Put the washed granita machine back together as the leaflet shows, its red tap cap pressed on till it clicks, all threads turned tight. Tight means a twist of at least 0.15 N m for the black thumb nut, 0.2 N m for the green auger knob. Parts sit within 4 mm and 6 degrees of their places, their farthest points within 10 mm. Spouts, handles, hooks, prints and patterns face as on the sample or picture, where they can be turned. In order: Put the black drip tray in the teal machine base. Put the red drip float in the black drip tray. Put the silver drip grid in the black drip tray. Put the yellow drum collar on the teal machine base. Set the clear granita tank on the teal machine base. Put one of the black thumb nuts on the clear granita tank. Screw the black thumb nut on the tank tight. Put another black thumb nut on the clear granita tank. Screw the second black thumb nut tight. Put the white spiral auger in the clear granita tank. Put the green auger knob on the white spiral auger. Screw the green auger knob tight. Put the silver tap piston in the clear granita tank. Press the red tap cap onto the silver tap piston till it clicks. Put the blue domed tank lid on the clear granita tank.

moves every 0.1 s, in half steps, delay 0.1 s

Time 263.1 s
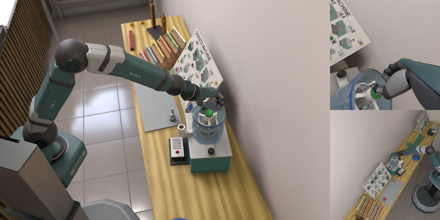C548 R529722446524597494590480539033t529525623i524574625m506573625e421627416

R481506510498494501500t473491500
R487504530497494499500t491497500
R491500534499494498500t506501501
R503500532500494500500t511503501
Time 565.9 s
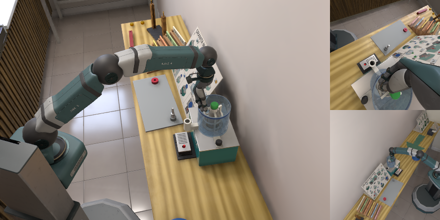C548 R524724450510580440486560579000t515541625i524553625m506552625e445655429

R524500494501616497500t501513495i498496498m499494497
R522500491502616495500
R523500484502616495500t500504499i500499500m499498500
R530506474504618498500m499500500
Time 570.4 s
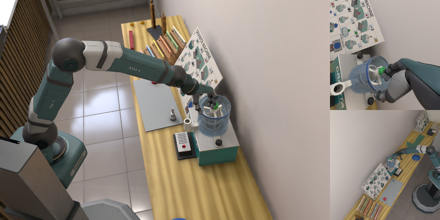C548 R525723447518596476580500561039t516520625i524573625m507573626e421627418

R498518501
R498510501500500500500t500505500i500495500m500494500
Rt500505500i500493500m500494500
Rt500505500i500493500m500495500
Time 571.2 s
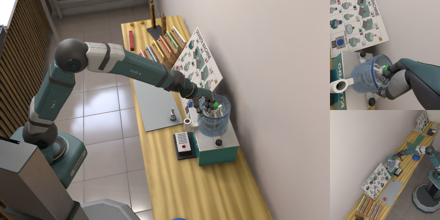C548 R524725447519595476579500562017t515529625i524561626m506560626e422628418

Rt500499499i500493499m500494499
Ri500493499m500494499
Rt500501500i500498499m500499499
Rt501511498i499495498m500497498
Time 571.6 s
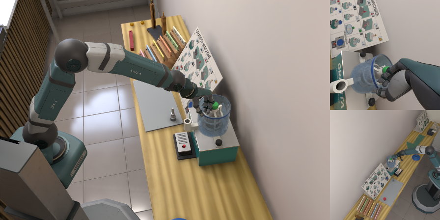C548 R524725447519595476579500561010t515528624i524552625m506553625e422628418

Rt502524493i497490496m499491495
Rt504535485i496485493m498485492
Rt505535483i496486493m498487492
R506500504500502500500t505533484i497488494m499491495
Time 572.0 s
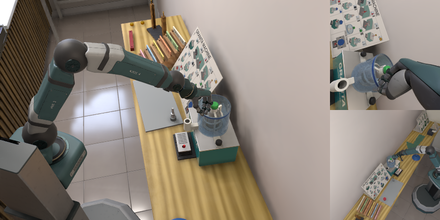C548 R524725446518595476579500561000t515535623i522545622m506546621e422628418

R508500503509512505500t505533484m498489494
R508500503515522509500t504530487i496489495m498490495
R507504501518528512500t505527487
R507504501520530511500i497489494
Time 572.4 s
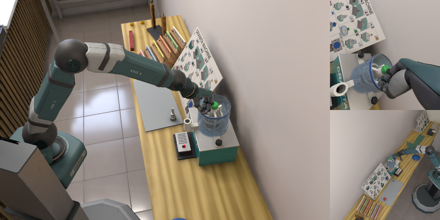C548 R524725446512597481585500553000t514540622i523544623m506544621e422628418

R504504500520530511500t505528485m499491494
R504504500519528509500t505529484
R503504503512518503500t506529485i496488494
Rt506529485
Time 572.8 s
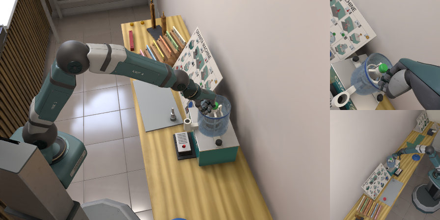C548 R524725446502600493594500534000t513540622i522544623m505544621e423629417

hold
R501502502500500500500t506528485i496489494
Ri496490494m499492494
Rt507527484i497491494m498492495
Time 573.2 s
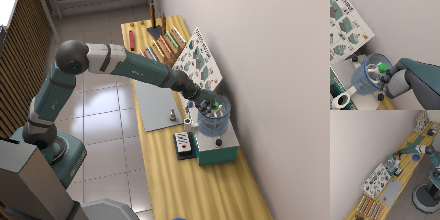C548 R524724446502600493594500534000t514540622i522543623m505544621e423629417

R502502504t507526484m498493495
hold
Rt506522487i499491495m497496497
R502502506t505515492i502495498m497500500
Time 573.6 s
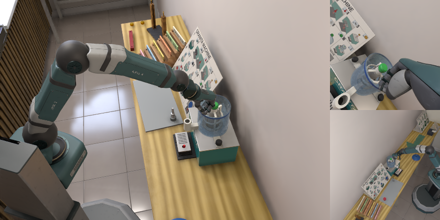C548 R524725446502600493594500534000t514539621i520546623m506544620e423629417

R503504507t504507496i503499500m498503502
Rt504499499i504503501m500507504
Rt505513494i499496499m500500501
Rt507527486i497489494m499493496
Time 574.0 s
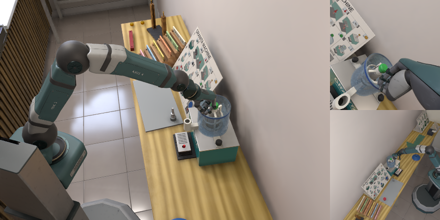C548 R524725446502600493594500534000t514537620i524547624m504546621e423629417

Rt506529486i496488494m499491495
R502504506502502499500t506526488m499492495
R504502505t504516494i503497498m498501499
Rt503496501i504514502m499518504
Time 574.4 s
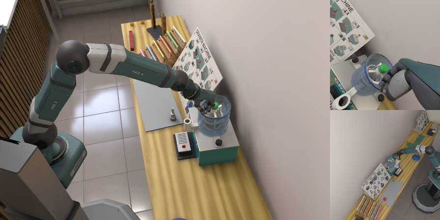C548 R524725447502600494594500534000t513538620i519545623m507544621e423629417

R504502505500500500500t502483504i503527503m500526505
R504502505497496499500t502480504i503522503m501525505
R500502504487480495500t502479503i501518501m501516501
R494504502476464489500t502484502m500506500
